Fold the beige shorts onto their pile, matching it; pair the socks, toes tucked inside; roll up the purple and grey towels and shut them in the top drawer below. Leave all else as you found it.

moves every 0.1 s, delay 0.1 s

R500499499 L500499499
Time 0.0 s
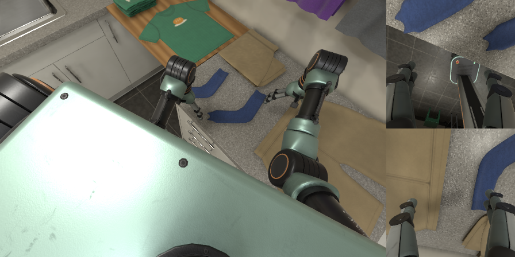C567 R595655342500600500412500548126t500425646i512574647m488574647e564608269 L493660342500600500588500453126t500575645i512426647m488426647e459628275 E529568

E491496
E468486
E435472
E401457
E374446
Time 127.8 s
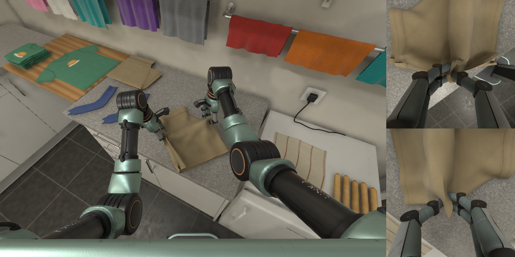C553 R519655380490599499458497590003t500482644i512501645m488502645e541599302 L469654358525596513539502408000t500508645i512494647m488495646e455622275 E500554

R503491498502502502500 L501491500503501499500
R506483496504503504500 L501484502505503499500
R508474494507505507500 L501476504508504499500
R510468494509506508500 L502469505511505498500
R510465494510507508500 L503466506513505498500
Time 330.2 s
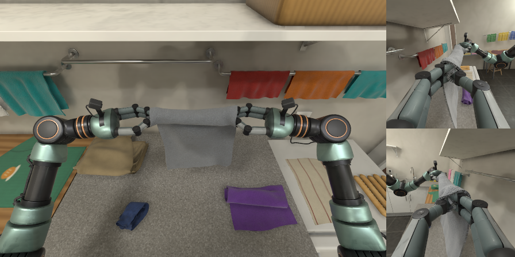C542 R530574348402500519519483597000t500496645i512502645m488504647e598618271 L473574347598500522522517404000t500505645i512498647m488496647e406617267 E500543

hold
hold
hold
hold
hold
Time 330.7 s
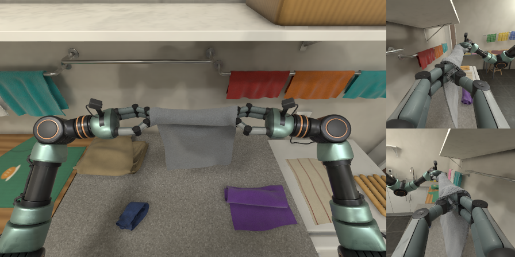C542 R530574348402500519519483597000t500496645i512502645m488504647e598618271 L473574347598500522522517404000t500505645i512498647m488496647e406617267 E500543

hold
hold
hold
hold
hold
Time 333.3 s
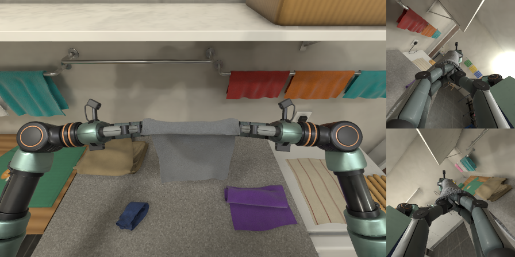C542 R528572334401500511508573568000t500497645i512502645m488504647e605616264 L472572333599500514509427433000t500505645i512498647m488497647e395613259 E500543

R501498490481498502500 L499498490481502498500
R501498490480498502500 L499497490481502498500
R500497489480498502500 L499497489480502498500
R500497489481499502500 L499497489481502498500
R500498490481499502500 L499498489481502498500
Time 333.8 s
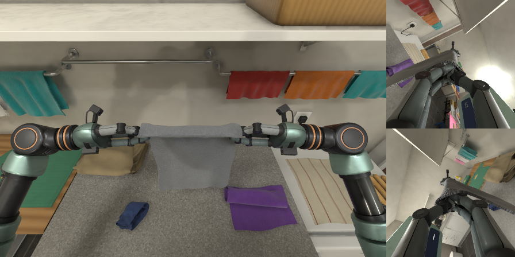C542 R528571329400501508504592538000t500497645i512502645m488504647e609615262 L472571328599500510504408462000t500505645i512498647m488497647e391611257 E500543

R501498490481498502500 L499498490480502498500
R501498490480498502500 L499498490480502498500
R501498490480498501500 L499497490481502499500
R500497489480498501500 L499497489481502499500
R500497489481498501500 L499498489481502499500
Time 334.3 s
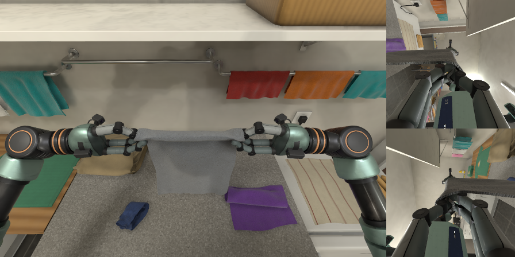C542 R528570325400501504501600504000t500497645i512502645m488504647e612613260 L472570324600500507500400496000t500505645i512498647m488497647e387608254 E500543

R500497489480498501500 L499498489480502499500
R501498490482499501500 L499497490482501499500
R501499493489499501500 L499498494489501499500
hold
R501499499 L499499499499500500500
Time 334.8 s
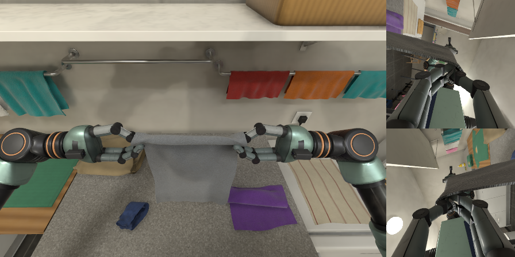C542 R528569321400500502500597476000t500497645i512502645m488504647e615611258 L472569320600499505498403524000t500505645i512498647m488497647e384605252 E500543

hold
hold
hold
hold
hold
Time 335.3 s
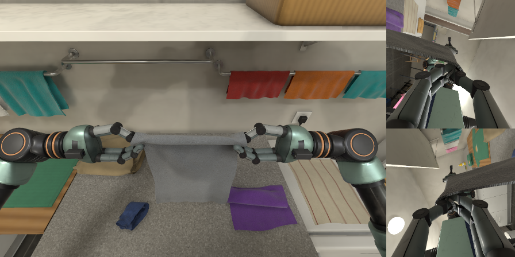C542 R528569321400500502500597476000t500497645i512502645m488504647e614611258 L472569320600500505499403525000t500505645i512498647m488497647e384604252 E500543

R501500499 L500500498
R501504499e500504501 L500504499e502506501
R501511499e500511501 L499511499e501513501
R501519499e500519500 L499519499e501520501
R501525499e499523499 L499525499e502524499
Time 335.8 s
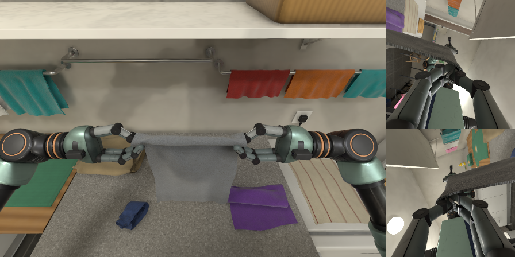C542 R528570321400500502500597476000t500497645i512502645m488504647e614613258 L472570320600500505499403524000t500505645i512498647m488497647e384606252 E500543

R501525499e499523498 L499525499e502525499
R501524499e499523499 L499524498e501524499
R501521499e500522501 L500521498e501522500
R501520499e500521501 L499520498e500522501
R501519498e500520501 L499520499e500521501
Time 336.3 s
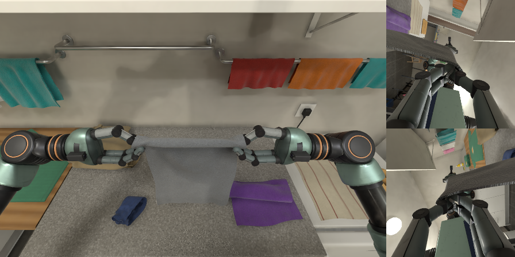C542 R528571321400500502499597476000t500497645i512502645m488504647e614613257 L472571320600500505499403524000t500505645i512498647m488497647e384606251 E500543

R500519498e500521501 L499520499e500522501
R500515499e502519504 L499515499e499520503
R501507499e502511504 Le498511504
hold
hold
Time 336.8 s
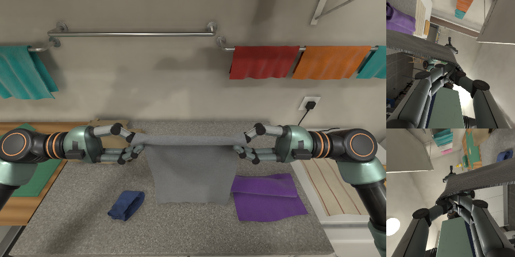C542 R528569321400500502500597476000t500497645i512502645m488504647e615611258 L472569320600500505499403524000t500505645i512498647m488497647e384604252 E500543

L500500498
hold
hold
hold
hold
E500502
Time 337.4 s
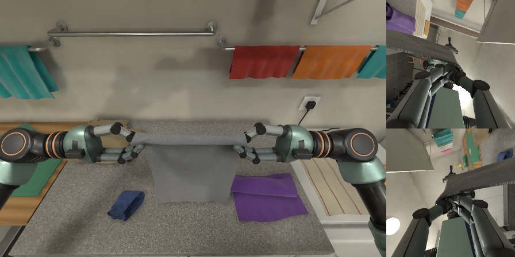C542 R528569321400500502500597476000t500497645i512502645m488504647e614611258 L472569320600500505499403524000t500505645i512498647m488497647e384605252 E500543

E500512
E500526
E500533
E500526
hold
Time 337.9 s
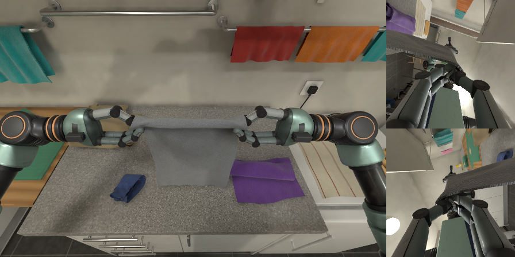C548 R528568322400500502500597476000t500497645i512502645m488504647e614610259 L472568322600500505499403524000t500505645i512498647m488497647e384603254 E500550

hold
hold
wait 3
R502504500498500500500 L500505499499500500500
R502510501497500500500 L500510500497500500500
R502517503495500500500 L500516503496500500500
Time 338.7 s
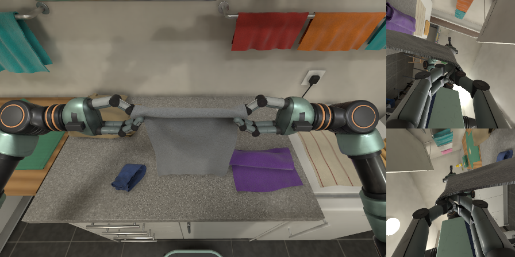C549 R528569323400500502500597475000t500497645i512502645m488504647e614610259 L472569322600500505499403525000t500505645i512498647m488497647e385604253 E500550

R502520505494500499500 L500519506495500500500
R502520510492501498500 L500520510492500502500
R502518513490502497500 L499518514489499504500
R501516516490502496500 L499516516489499504500
R501515517490501496500 L499515517490499504500
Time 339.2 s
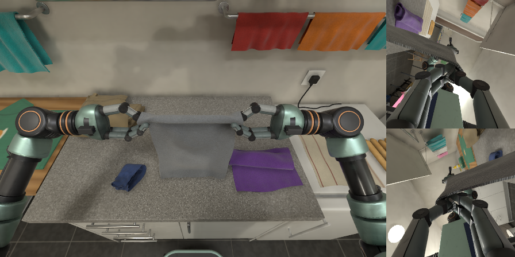C549 R529579328400503504502592462000t500497645i512502645m488504647e607616260 L472579327600504505501407538000t500505645i512498647m488497647e395612256 E500550

R501514517491501496500 L499515517492499503500
R501515517492501497500 L499515517492498503500
R501516516493502496500 L499515517492497504500
R501516516493503495500 L499516516492497505500
R501515516493503494500 L499516516493497506500
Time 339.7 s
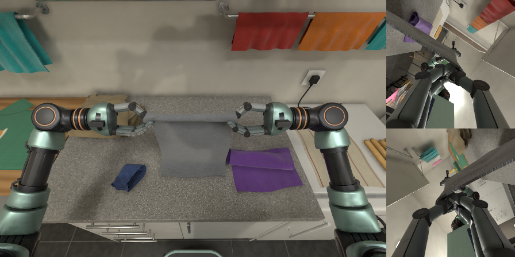C549 R529587337401511505507586449000t500497645i512502645m488504647e598619265 L472587336599510507505414551000t500505645i512498647m488497647e404617262 E500550

R501516516493503495500 L499516516494497505500
R501516516494503495500 L499516516494497505500
R501517516494503495500 L499516517494497505500
R501516516494503495500 L499516517494497505500
R501516517494503496500 L499516516494497504500
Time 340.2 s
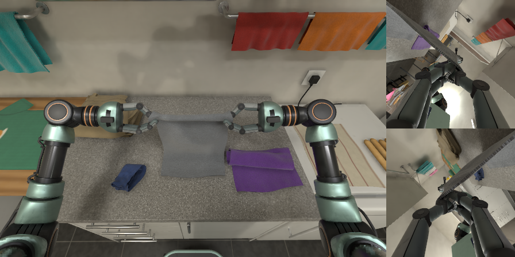C549 R529596346402520508511579439000t500497645i512502645m488504647e592620271 L472596345598519510510421561000t500505645i512498647m488497647e410619268 E500550

R501516516495503496500 L499516516494497504500
R501516516495503495500 L499516516495497504500
R501517516495502495500 L499516517495497505500
R501516516495502495500 L499517517495497505500
R501516516495503495500 L499516517495497505500
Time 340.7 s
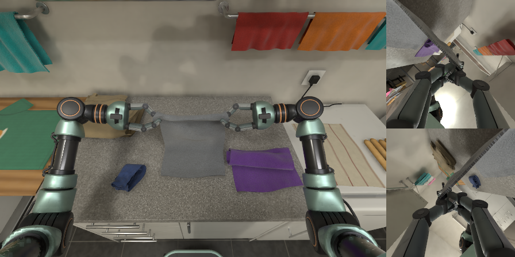C549 R528606356405528509514571431000t500497645i512502645m488504647e586620276 L472606355595528512512429569000t500505645i512498647m488497647e417619273 E500550

R501516517495504495500 L499516516494497505500
R501516516495504495500 L499515516495496505500
R501516516495504494500 L499516516495495506500
R501516515496504494500 L499516516496495506500
R501516515496504494500 L499516516496496506500
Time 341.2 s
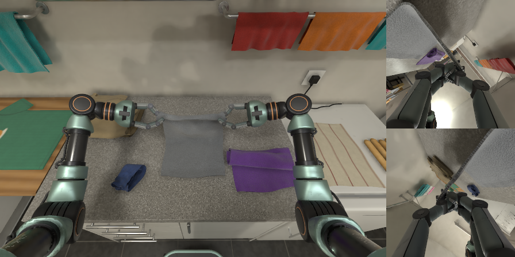C549 R528615364408536512515564425000t500498645i512502645m488504647e581618281 L472614363592536515513436575000t500505645i512498647m488497647e422618279 E500550

R502516516496505494500 L498516517496496506500
R502516516496505494500 L498516516496496506500
R501516516496504494500 L499516516496495506500
R501516516496504494500 L499516516496495506500
R502515516496504494500 L498515517496495506500
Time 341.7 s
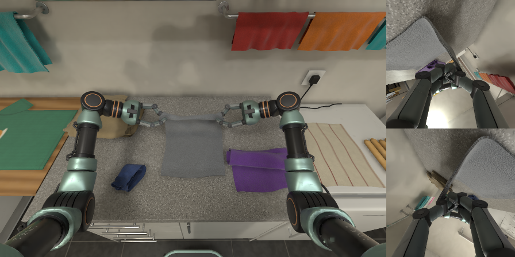C549 R528624372412546515516557419000t500497645i512502645m488504647e576616286 L472624372587546517514443581000t500504645i512498647m488497647e427615285 E500550

R502516517495505493500 L498515517495495506500
R502515517495505493500 L498515516495495506500
R502515517495505493500 L498516516496495507500
R502515517496505494500 L498515517496495506500
R502515517497505494500 L498515518497495506500
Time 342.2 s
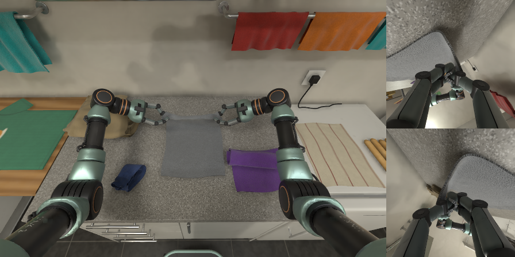C549 R528633381419556517515548414000t500497645i512502645m488504647e572611293 L472633380581556519513451586000t500504645i512498647m488497647e431611291 E500550

R502515516498505494500 L497515518497495506500
R503515517498506494500 L497514517497494506500
R503515517497506494500 L498514517497494506500
R503514517497506494500 L497515517497494506500
R503514518497506493500 L497514518497494507500
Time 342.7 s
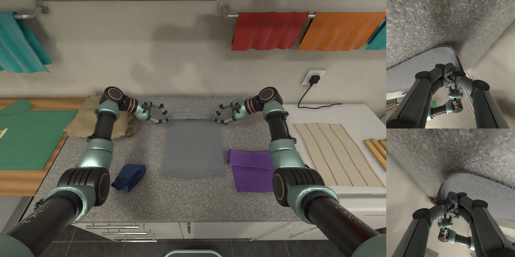C549 R527641391425563520511542410000t500498645i512502645m488504647e568606299 L472641390574563522510457590000t500504645i512498647m488497647e435605298 E500550

R503514518497506493500 L497514518497493507500
R503511514497505494500 L496510515498494506500
R504507509498504495500 L496507510498496504500
R504502504 L496502504499497503500
hold
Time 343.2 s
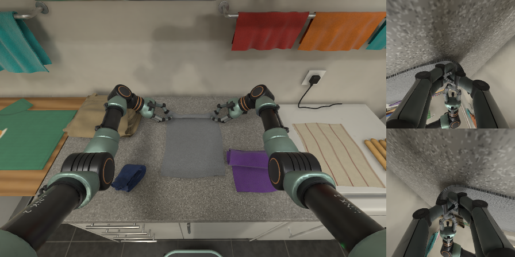C549 R527648398432570522508537407000t500498644i512502645m488504647e565599305 L472647397568570524506463593000t500504645i512498647m488497647e438599303 E500550

hold
R505499499
hold
hold
R505498499503498498500 L496499499503502502500
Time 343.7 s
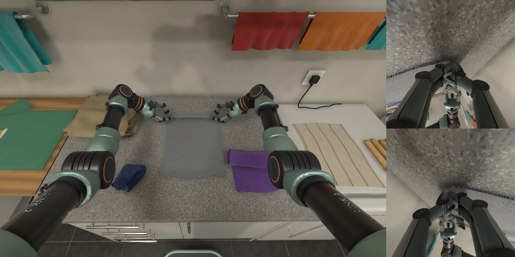C549 R527648398433570523508537407000t500498644i512502645m488504647e565599305 L472647397567570524505463593000t500504645i512498647m488497647e438599303 E500550

R505498498505496497500 L495498498505505503500
R505498497508493496500 L495498497508508503500
R504499496510490496500 L495498497510509504500
R504499496510488496500 L496499497511510505500
R505498496510489496500 L496498497511511505500
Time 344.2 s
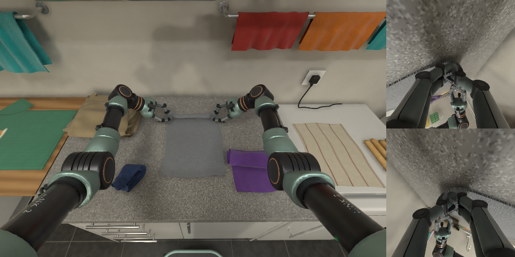C549 R527648397433570523520547414000t500497645i512502645m488505648e565600304 L472648397567570524518452586000t500504645i512498647m488497647e438600302 E500550

R506497496511489495500 L496497496511511504500
R505499495511488495500 L496498496511511504500
R504498497511488496500 L496499497511511505500
R504499497511489496500 L496499497511511505500
R504499497511489495500 L496498497511512504500
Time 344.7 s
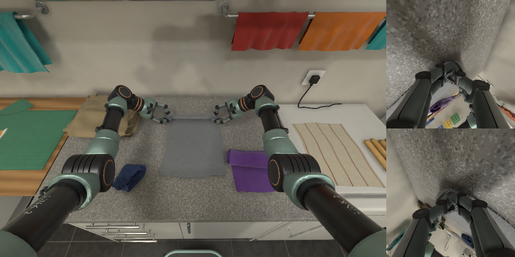C549 R527648396432570522540560431000t500497645i512502645m488505648e565601303 L472647396567570524538440570000t500504645i512498647m488497647e438601302 E500550

R504499496511488495500 L496498496510512504500
R504498496511488496500 L496498496511511504500
R504498496510489496500 L497499496511510504500
R504499497509491496500 L497499497509509504500
R503499498506494497500 L497498498506506503500
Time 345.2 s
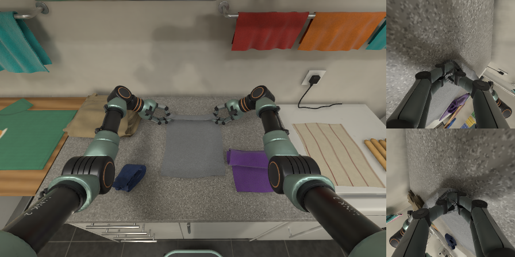C549 R527647395432571521556568452000t500497645i512502645m488505648e565602303 L472648394568570523555432548000t500504645i512498647m488497647e438602301 E500550

R503499498504496498500
L497498499501501501500
hold
hold
hold
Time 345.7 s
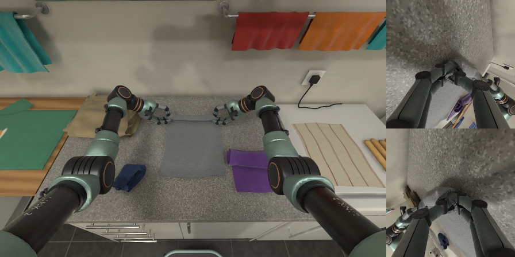C549 R527648395432571521559569458000t500497645i512502645m488505648e565603302 L472647394567570522558431543000t500504645i512498647m488497647e438602301 E500550

R504497499t500528481m500474485 L496498499t500471480i500524485m500523486
R505497499t500519487i500488492m500482489 L496497499t500479487i500516490m500516491
R505496499t500502496i500502498m500497496 L495496499t500497496i500500497m500501497
R506496499t500489500i500512501m500508499 L494496499t500509500i500489499m500491499
R508496499t500487502i500514502m500510500 L493497499t500511501i500488500m500489500
R509497499t500489501i500513502m500510500 L492497498t500509500i500488500m500490500
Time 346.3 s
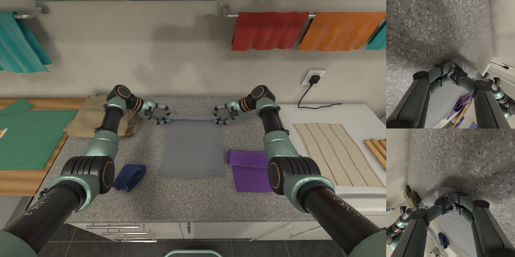C549 R529647395433571521559569458001t500490645i512508645m488509646e566603302 L471647394567571522558431543002t500511645i512492646m488492646e437602301 E500550

R506497498500500500500t500494501m500505500 L494496498t500505500i500494500m500495500
R506497497t500499500i500502500m500501500 L493497497t500501500i500499500m500499500
R508496497 L492496497t500499500
R509496497t500506498i500495499m500496499 L491496497
R510495497t500510496i500492497m500493497 L490495497
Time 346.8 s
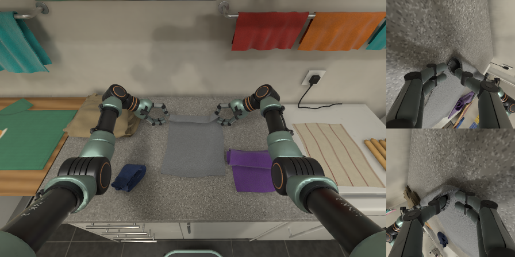C549 R533646394433571521559568458015t500484645i512516646m488515647e569603302 L467646394567571522558431543014t500516645i512485646m488485646e434602300 E500550

R511494497t500511496i500491497m500491497 L489495497
R511493497t500496502i500502501m500503501 L489494497
R511493496 L490492497
R510492497m500506502 L491491497
R510491497 L490491496
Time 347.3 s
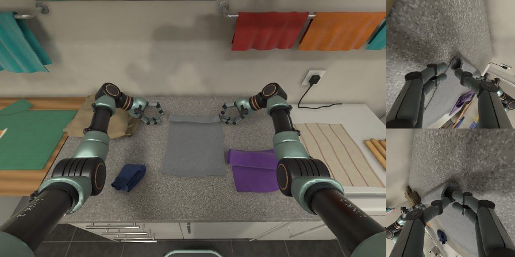C549 R538643393433571521560568458010t500486645i512513646m488513646e572603301 L462643393567571523558431543013t500516645i512485646m488485646e431602300 E500550

R508491497t500499500 L491492497
R507492497 L493493497
R504495498 L496495498
hold
hold
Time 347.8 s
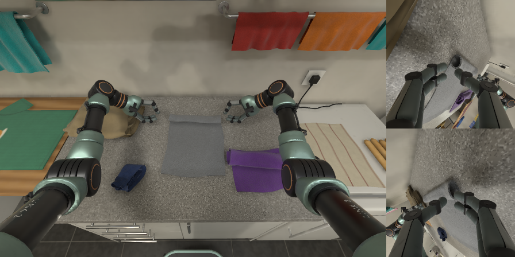C549 R542640393433571521559569458013t500484645i512514646m488514646e574603301 L458640392567571523558431543013t500516645i512485646m488485646e429602300 E500550

hold
hold
hold
R500499499 L501499499
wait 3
R500495502502503502500 L505495502502497498500
R498491505504506505500 L510491505505494495500
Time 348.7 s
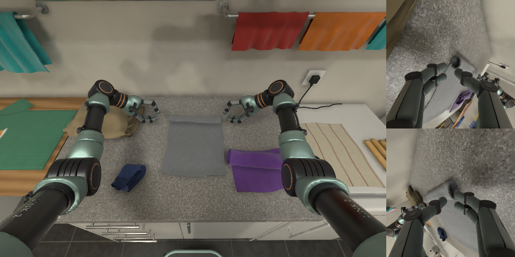C549 R542640393433571521559569458013t500484645i512514646m488514646e574603301 L458640392567571523558431544013t500516645i512485646m488485646e429603299 E500550

R497488508507509507500 L515487508507491493500
R495485510508511508500 L519485510508490492500
R492485511509511509500 L521485511509489491500
R490487512509511510500 L521487511509488490500
R489489512510512509500 L520489512510487491500
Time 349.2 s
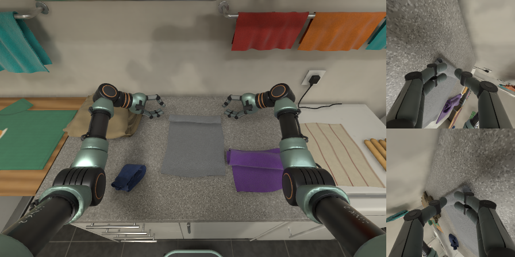C549 R539634399429557541542581459013t500484645i512514646m488514646e574609295 L467634399570557543541419542013t500516645i512485646m488485646e433610293 E500550

R489490511510513508500 L519490512510488492500
R487492510511513507500 L519492511510488493500
R486493510511513505500 L519493510511487494500
R484494510511512504500 L519494510512487496500
R482494511512512504500 L518494510512487496500
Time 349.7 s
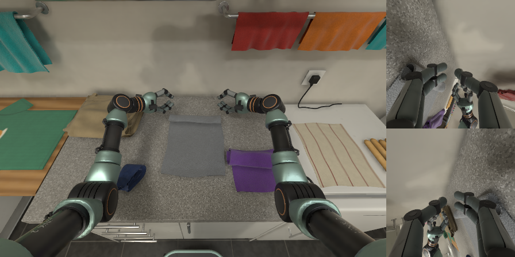C549 R532629406435539566523592467013t500484645i512514646m488514646e567616288 L477629406563538567521408533013t500516645i512485646m488485646e443616286 E500550

R480496511512513504500 L518495510511487496500
R479496510511513504500 L517497510511488496500
R482497507509510503500 L514497508509490497500
R487498505506507502500 L510499505506493498500
R494499502504504501500 L505499502503496499500
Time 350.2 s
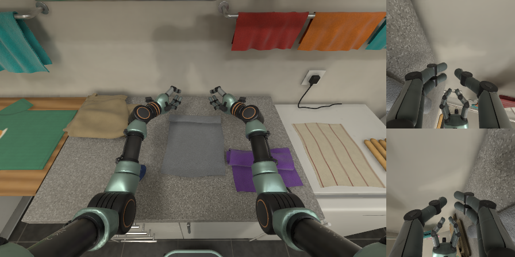C549 R523627412448522583511598482013t500484645i512514646m488514646e556619284 L485627412550521584510402518013t500516645i512485646m488485646e454618283 E500550

hold
R500499499
hold
Lt500499500
Lt500497502i500502502m500502502
Lt500474499i500503505m500503506
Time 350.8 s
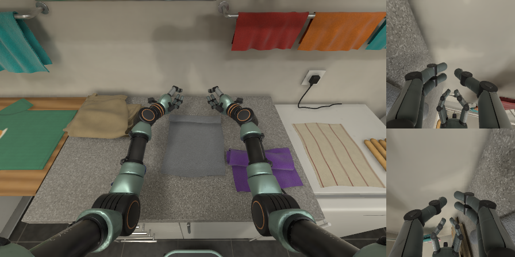C549 R522628413450519584510598484013t500484645i512514646m488514646e555619284 L486627413548519585509402517012t500515646i512485647m488485647e454618283 E500550

Lt500455491i500505508m500505507
Lt500451483i500500507m500505506
Lt500467485i500504503m500504503
Lt500477486i500506500m500506500
Li500507499m500506500
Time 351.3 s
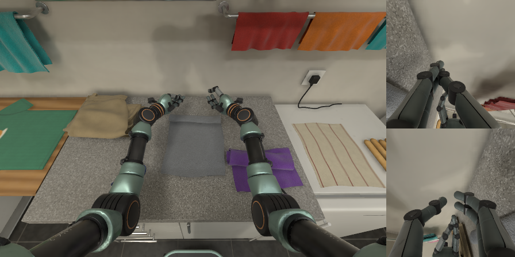C549 R522627413450519584510598484013t500484645i512514646m488514646e555619284 L486627413548519585509402517000t500479643i512477657m488478657e454618283 E500550

Lt500484489i500508500m500506500
Rt500501500 Lt500485489i500508500
Rt500504502i500499502m500499502 Lt500486489m500507500
Rt500526499i500497505m500500506 Lt500485488m500505500
Rt500545491i500495508m500495508 Lt500483486i500513498m500507499
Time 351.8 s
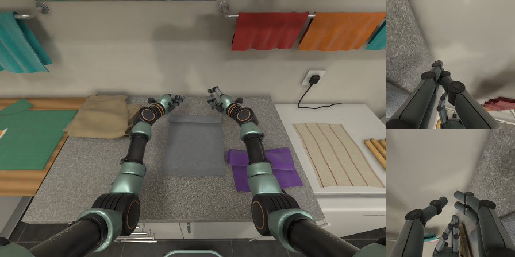C549 R522627413450519584510598484000t500499647i512514651m488515651e555619284 L486627413548519585509402517000t500480644i512477658m488476658e454618283 E500550

Rt500546485i500500507m500499507 Lt500482485m500508499
Ri500496503m500495502 Lm500506499
Ri500494500m500494500 Lt500482484m500509499
Rt500516489i500493499m500493499 Lm500509499
Rt500515491i500493499 Lt500481482i500510499m500510499
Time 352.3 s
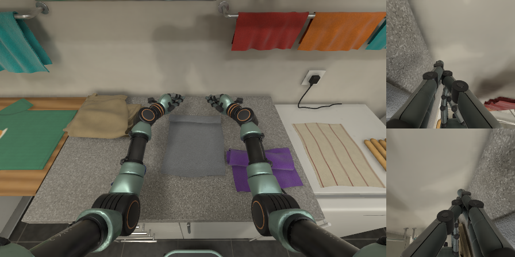C549 R522627413450519584510598484000t500520644i512522657m488523657e555619284 L486627413548519585509402517000t500481644i512478657m488478658e454618283 E500550

Rt500514490i500493500m500493500 L501499499t500482483m500507499
R498502499 L502501499m500505500
R496505499500499500500t500512490 L504504499501501500500t500484485i500509499
R494508500500497501500i500490499m500492499 L506509500501503499500i500508499
R493511501500496501500t500515488i500489499m500492499 L507511501501503499500t500484485m500507499
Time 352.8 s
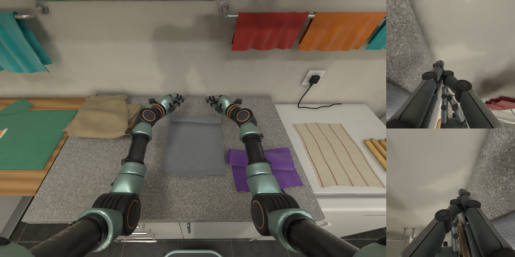C549 R520630413448519583510598484000t500519644i512523658m488523658e555618284 L488630413550518585509402516000t500482643i512479658m488478658e454617284 E500550

R493513501501496500500t500516487i500489498m500492499 L506512501500503500500t500483484
R493512500501496500500t500517486i500489499 L507512500500504500500t500484484i500507499m500505499
R495512500501496500500t500517486 L505513500501505500500t500483484
R496513499501496500500t500522481m500495499 L504514499501505500500t500483483
R498514499500497500500t500520483i500491499 L502513499m500503500
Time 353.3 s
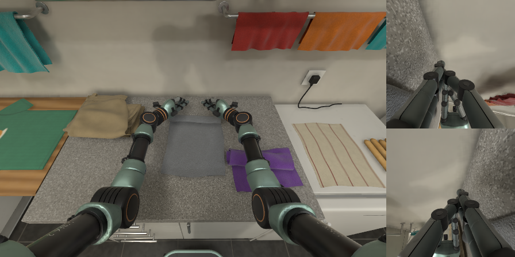C549 R517638414442518579511598486000t500518644i512521658m488522658e556616288 L491638414557517581510402514000t500484642i512481657m488480657e453615287 E500550

R499514499t500523480i500491499 L501513499
R500511498t500521481i500491499 L500511499t500482483
R500507498t500516485 L500507498
Rt500519483m500495500 Lt500481482
Rt500520481i500492499 Lt500480484
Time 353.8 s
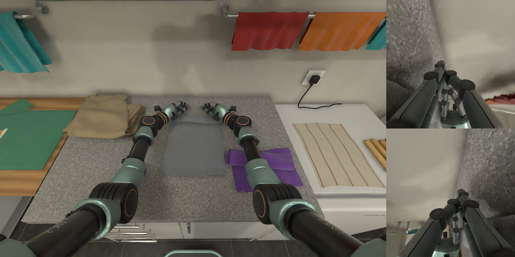C549 R517643414441518579511598486000t500517643i512521658m488521658e556615289 L491642413557518581510402514000t500484642i512481657m488480658e452614288 E500550

Rt500517484 Lt500479485i500506499m500504499
Rt500517483m500496500 L500499499t500478485i500507499m500505499
R500499499t500519482i500493499 Lm500506499
Rt500519481m500497500 Lt500477483i500508499
Rt500518482 Lt500479485i500509499m500507499
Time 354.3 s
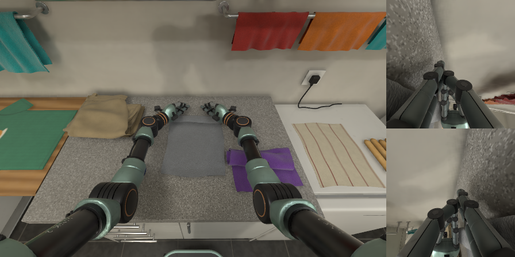C549 R517643414441518579511598485000t500518642i512521658m488522658e556615290 L491643414557518581510402514000t500482643i512480657m488479657e452614289 E500550

R500498498t500518482 L500498498t500478484
R500498495t500518482 L500498495t500479485m500508499
R500498492t500518481 L500498492t500480486
R500498488t500518482 L500498488i500511498m500509499
R500499485 L500499485t500481487i500512498m500510499
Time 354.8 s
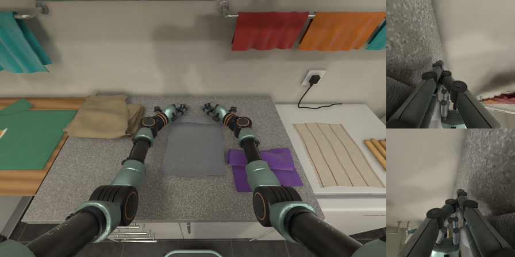C549 R517643411441518579511598485000t500517641i512520657m488521658e556617286 L491642411557518581510402514000t500479644i512478658m488477658e453616286 E500550

R500498484 L501499484
R500498485t500517485i500494499m500496500 L501498485i500509499
R500498485t500518486i500493499m500495499 L500498485t500484488i500512498
R500499485t500519486i500492499 L499498485t500485490i500510498
R499499485t500520485m500496500 L500499485i500512498m500510499
